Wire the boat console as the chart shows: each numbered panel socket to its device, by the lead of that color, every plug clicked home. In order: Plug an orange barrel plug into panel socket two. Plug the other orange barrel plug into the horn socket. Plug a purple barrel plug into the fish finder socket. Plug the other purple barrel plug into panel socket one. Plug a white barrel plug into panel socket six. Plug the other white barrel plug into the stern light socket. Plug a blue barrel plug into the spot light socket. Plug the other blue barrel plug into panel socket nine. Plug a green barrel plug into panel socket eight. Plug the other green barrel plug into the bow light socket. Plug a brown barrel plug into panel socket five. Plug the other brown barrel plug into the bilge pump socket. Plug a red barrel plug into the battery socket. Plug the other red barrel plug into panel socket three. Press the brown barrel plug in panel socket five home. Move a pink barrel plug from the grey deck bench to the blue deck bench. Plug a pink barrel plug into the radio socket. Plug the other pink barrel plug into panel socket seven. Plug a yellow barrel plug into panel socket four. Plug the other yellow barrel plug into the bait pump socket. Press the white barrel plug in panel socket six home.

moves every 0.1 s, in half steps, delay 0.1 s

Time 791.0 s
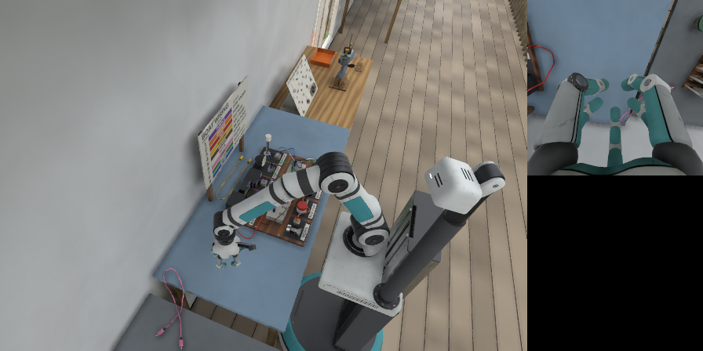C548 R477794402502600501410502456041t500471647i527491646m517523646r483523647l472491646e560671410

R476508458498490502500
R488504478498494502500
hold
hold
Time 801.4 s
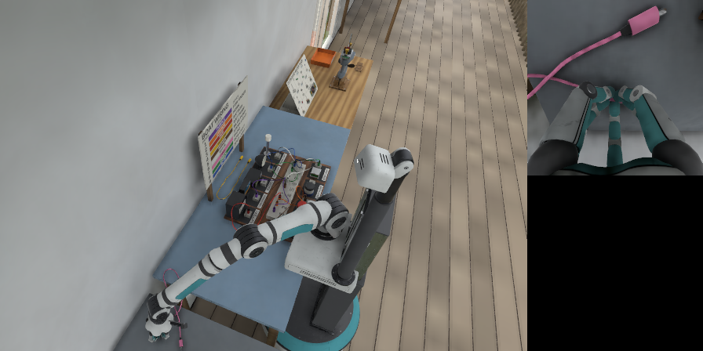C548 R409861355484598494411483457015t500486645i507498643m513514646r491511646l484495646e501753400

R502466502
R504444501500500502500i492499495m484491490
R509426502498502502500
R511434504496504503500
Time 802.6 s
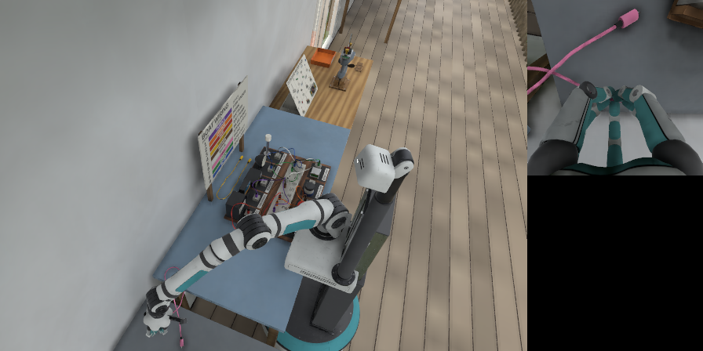C548 R410846355482598492411480458015t500486645i507498643m512515646r491511646l484495646e503740402

R514524508503498493500
R525544512506498487500i490503493m489487491r512485489l517506490
R527554513507498484500
R525548512506498487500
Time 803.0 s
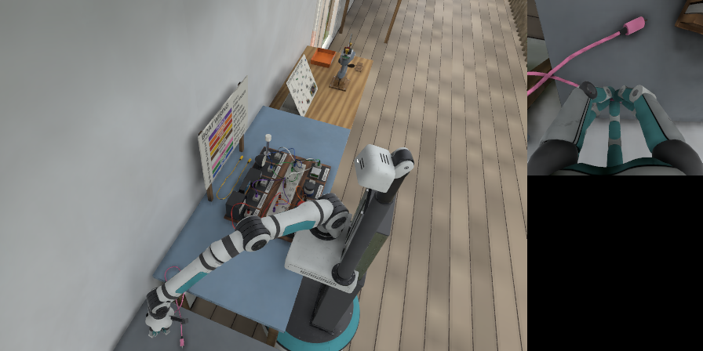C548 R412852356487599495411486457015t500486645i507498643m512515646r491511647l484495646e502744401

R516536507l511504493
R507522503500500498500
R502512502t500496503i507497505m502504503r497503503l495499503
R502514502t500492503i513495506m503504503r493508503l493498504
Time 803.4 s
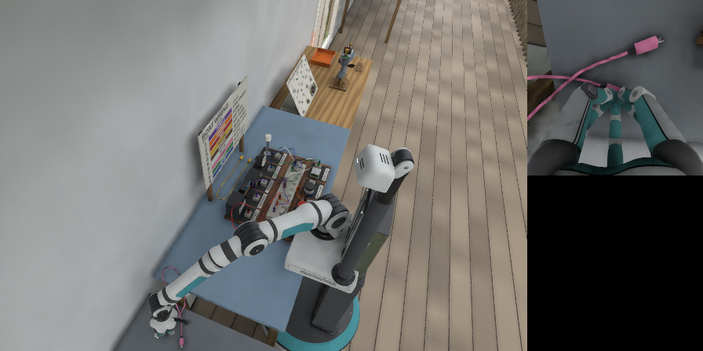C548 R415860358493600497410493456005t500490643i505500641m508511643r496506644l490496643e501750401

Rt500489504i514494505m503504502r493509502l492497503
R504516501t500487504
Rt500486505
Rt500484506m501502500l498500500
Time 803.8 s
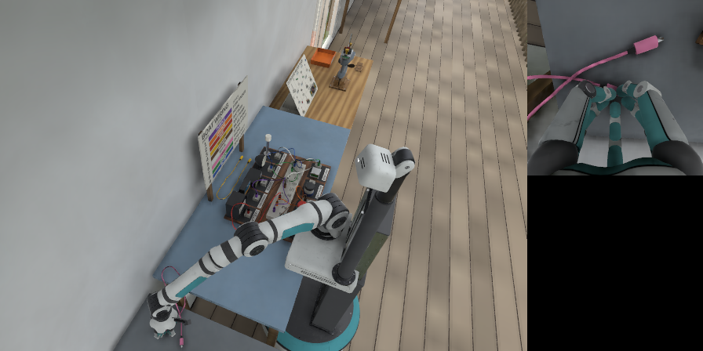C548 R415860358493600497410493456016t500488642i517495646m511515646r489515646l483494647e501751401

R507510503t500479507i504498500m503504500r497504500l495499500
R507508503t500479508i503499500m502503500r498503500l497499500
R509502502t500475508i505498500m503504500r496505500l495498500
R509496504502500498500t500473507i506498500m504505500r496505500l494498500
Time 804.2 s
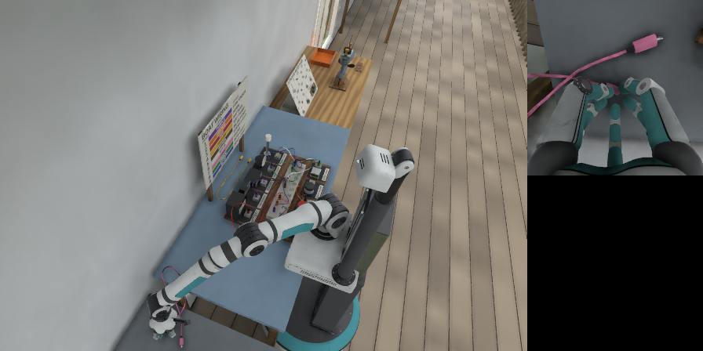C548 R415860357493600497410492456026t500482643i521493646m513518646r487518646l479493646e501751401

R507486503504500491500t500475505
R498464500504500489500t500502499
R498456498503500493500t500513497
R498458498t500514497i501500500
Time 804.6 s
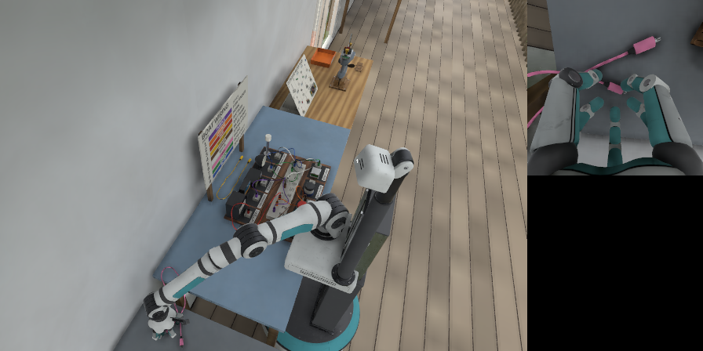C548 R415856358499600499410499456050t500457649i527491646m517523646r483523646l473491646e500754401

R500474498
hold
R502498502t500501500
hold
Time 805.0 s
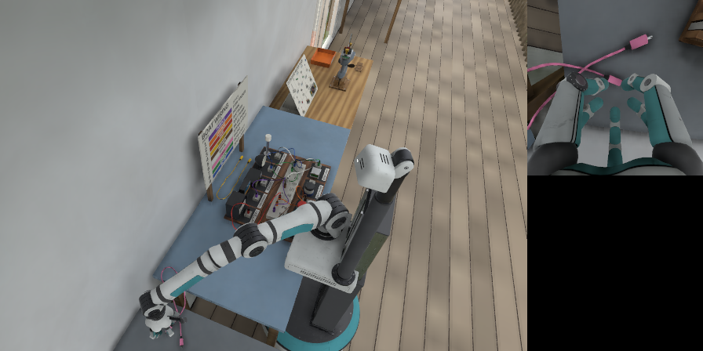C548 R415851357500600500410500456042t500470646i527491646m517523646r483523646l473491647e500753401

R504500501500498500500t500501500i498500500m499499500r501499500l501501500
R508516501500490500500t500502499i497501499m498498499r501498499l503501499
R510530500500480500500t500506498i492503497m495493497r505493497l509503497
R511534502500476500500t500500501i499500500m499500500r501500500l501500500
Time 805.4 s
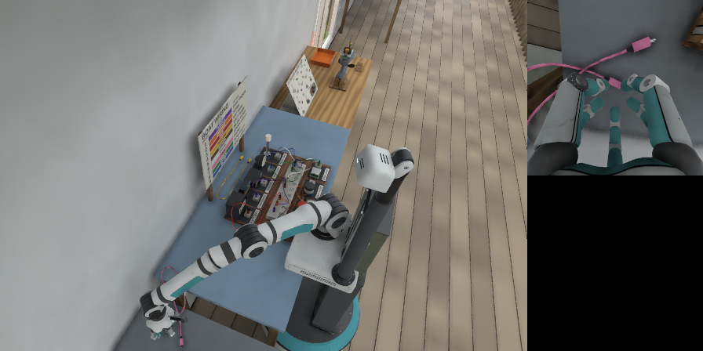C548 R415855357500600500414500449036t500473645i524492645m515521645r485521645l476492646e500755401

R511532502500478500500t500503499i495502498m497496498r503496498l505502498
R508530501500488500500t500499501i503499502m502503502r498503502l496499502
R504522501t500501501i501500502m501501502r499501502l499500502
R502514502t500503501i499500502m500499502r501499502l502500502
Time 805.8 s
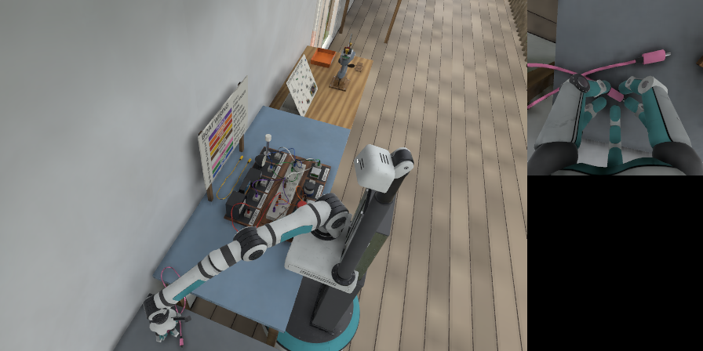C548 R416861357500600500420500441034t500474646i523493646m514520646r486520646l477493646e500758400

R502506502t500504500i496501500m498497500r502497500
Rt500505500i495502500m497496500r503496500l505502500
Rt500505500i495502500m497496500r503496500l506502500
Rt500505500i495502500m497496500r503496500
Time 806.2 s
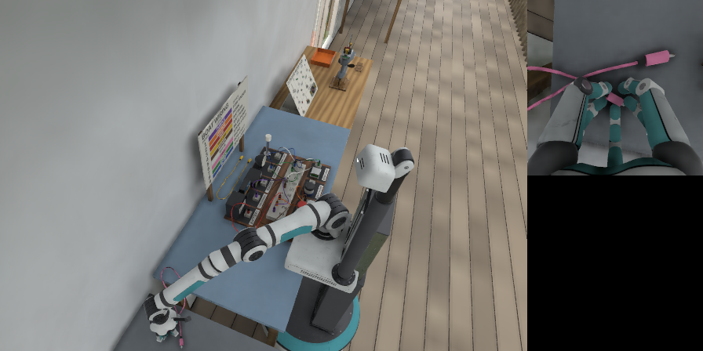C548 R416862357500600500419500441027t500479647i520494647m513518647r487518647l480493647e500760400

Rt500506500i495502500m499500500r500499500l500500499
Rt500506499i494502500l500500499
Rt500507499i494502500
Rt500503498i498501498m498497498r503497498l504501498
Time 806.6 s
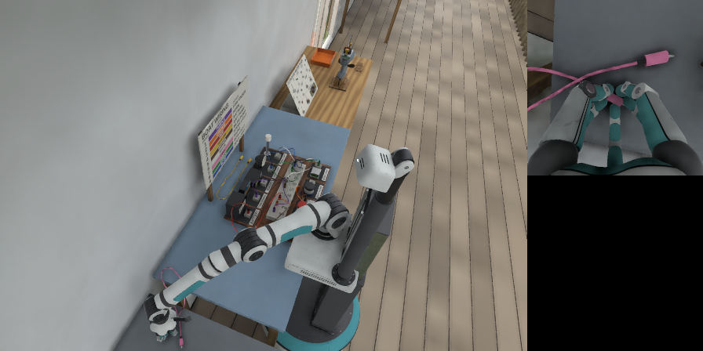C548 R416862357500600500419500441024t500483648i514496647m513518647r487517647l479494647e500760400

Rt500507496i493502495m493490495r508491495l511503495
Rt500511493i488504491m489484490r511485490l517505491
Rt500514492i486504490m487482488r512484489l519506489
R505494503i489503493m487484489r511486490
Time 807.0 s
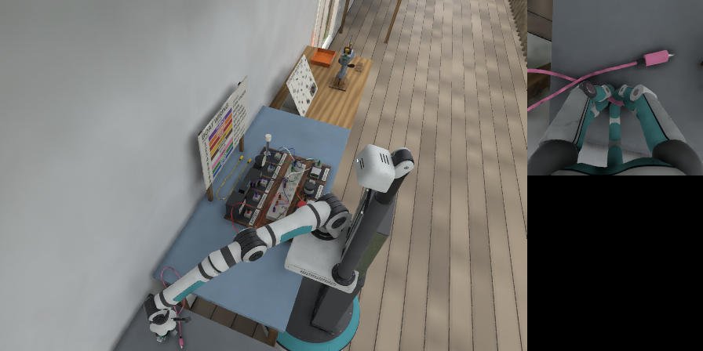C548 R416862357500600500419500441020t500484646i508498643m513516647r489513646l481495646e500760400

R505484503i490503494r511488491l518505490
R504470501i491503494m486485489l518504490
R504466501
R502476502
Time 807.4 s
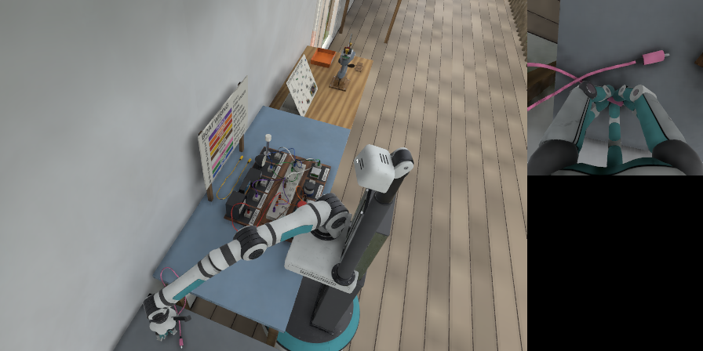C548 R416859357500600500419500441019t500484646i508498643m513516647r489513646l482495646e500756400

hold
hold
Rm485485489r512489491l518503490
hold
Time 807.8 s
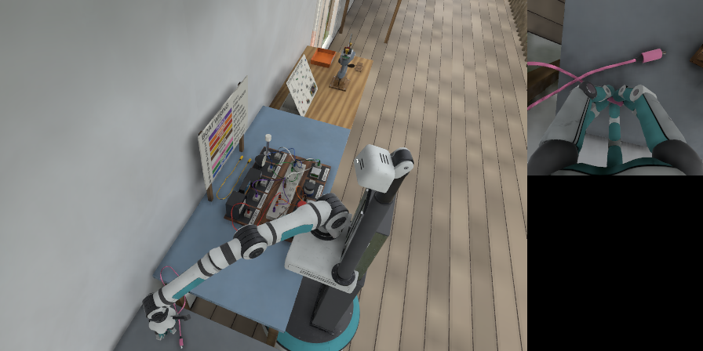C548 R416857357500600500419500441019t500484646i507498643m513516647r489513646l482495646e500755400

hold
hold
R504472501498500502500
R504444501496500503500
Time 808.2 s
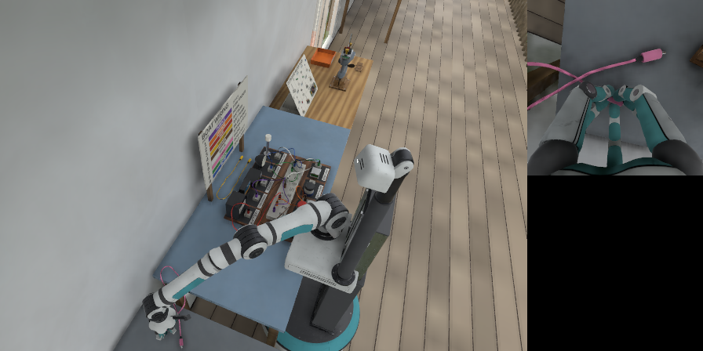C548 R416855357500600500419500441020t500484646i507498643m513516647r489513646l482495646e501752401

R504418501493502505500
R507408503491506506500m484486489r513490492l519503490
R506392501489508508500
R508384501489510508500
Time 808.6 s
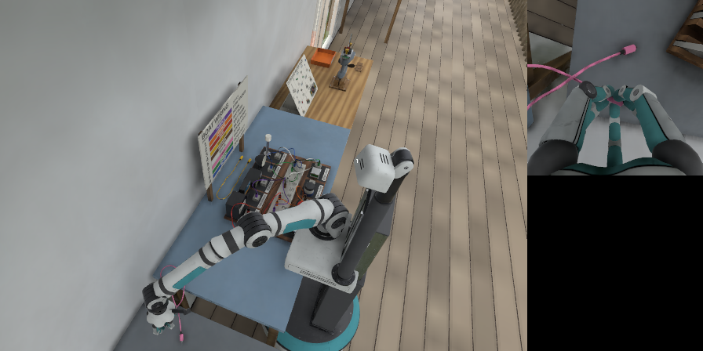C548 R417839357496600494418493443020t500484646i508498643m513516647r489513646l482495646e503738403

R510380500489510508500
R512380500489510508500t500511494i494503496m485488490r511492493l516502491
R512376498490510510500t500509495i497502498m486490492r510495495l514501493
R512372498490510510500
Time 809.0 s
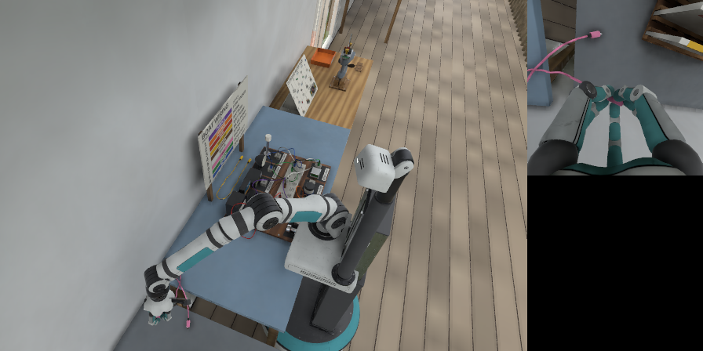C548 R418813357488598486415483451020t500484646i508498643m513517647r489513646l482495646e511717407

R512372498488512510500
R512372498488512510500i496502498m486488491
R514370497490512510500
R516370497490512512500
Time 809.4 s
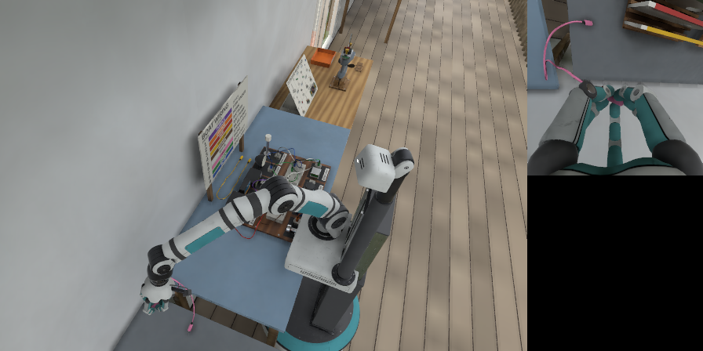C548 R420784356478595479413471461020t500484646i508498643m513517647r489514646l482495646e522702413

R518370497488512514500
R518370497488512514500
R518372497488510514500
R515374495488510514500m485489490r511495494
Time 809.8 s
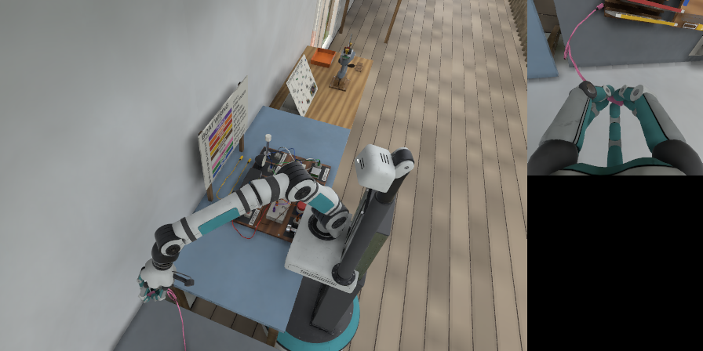C548 R423753355464589473414457473020t500484646i508498644m513517647r489514646l482495646e536689419

R516374497490512514500
R518376497490512514500
R520378496490512514500
R518380499491510516500
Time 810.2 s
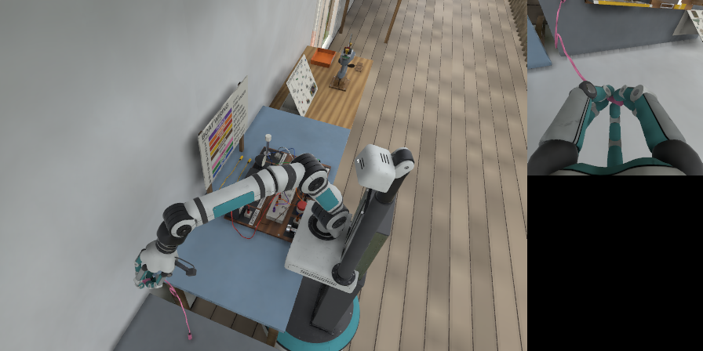C548 R426729354454584470416448483020t500484646i508498644m513517647r489514646l482495646e543685421

R514386499493510516500
R510392500492510514500
R508400501494508511500
R505406505494508511500
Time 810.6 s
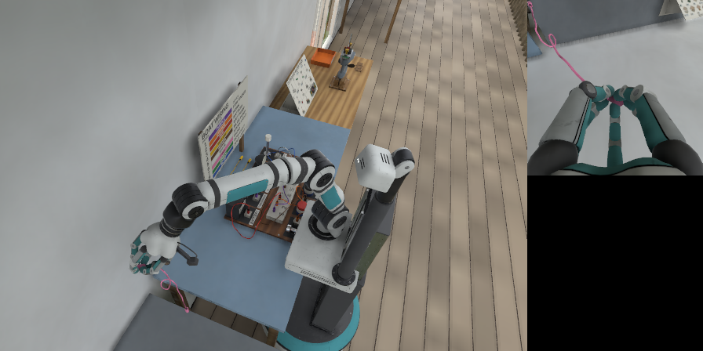C548 R428704353443576469421439493020t500484646i508498644m513517647r489514646l482495646e549682423

R505412505494506511500
R506416511496506509500
R502420532496508509500
R496422554496508509500
